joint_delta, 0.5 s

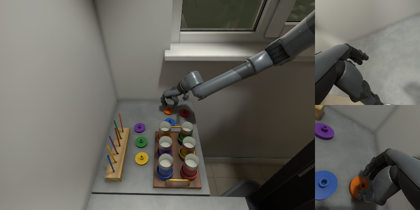R joints -29 30 9 82 3 -34 58, 281 -625 57, 1 0 -100, 57 -82 1, 32, tips 16 22 124, 26 71 125, 6 71 125, -13 41 66. L joints -6 11 -40 130 -18 -89 36, 430 84 303, 0 0 -100, -100 0 0, 96, tips 17 13 122, 29 -106 123, 6 -107 125, -18 -107 121. Torso joints 886. Base. Camera 661 -81 686, -35 -64 -69, -87 49 -1

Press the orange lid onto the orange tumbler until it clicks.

R511502501472503518497499t500500500i500500500r500500500 L501500500499500500500500 B500500500
